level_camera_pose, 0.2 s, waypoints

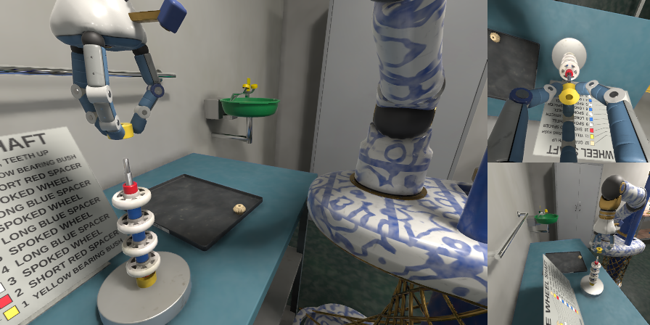R -156 54 287, 1 100 0, -73 1 -68, 22, tips 0 -18 146, 16 10 146, -18 10 146. Base. Camera 338, 0 34 94, 100 -1 0
R461513322501600500427501432022t500500500i500500500m500500500 B500500500

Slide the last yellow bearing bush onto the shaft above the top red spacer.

R461518322501600500427501432007t500514493i481491490m521489487
